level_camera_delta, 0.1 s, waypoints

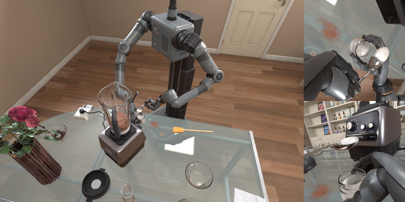R -76 1001 814, 69 63 -36, -28 -23 -93, 57, tips 17 8 124, 27 82 124, 6 82 125, -15 75 121. L -36 905 884, -83 19 53, -4 -96 28, 0, tips 17 -41 122, 24 -53 124, 6 -53 123, -14 -43 57. Camera 1035, 1 71 71, 100 -1 0

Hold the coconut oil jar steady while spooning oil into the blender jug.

R500501500501500500485t500514499i499491499m500494499r500499501 L476406481505499498500t505466480i498522488m500514492r500500500
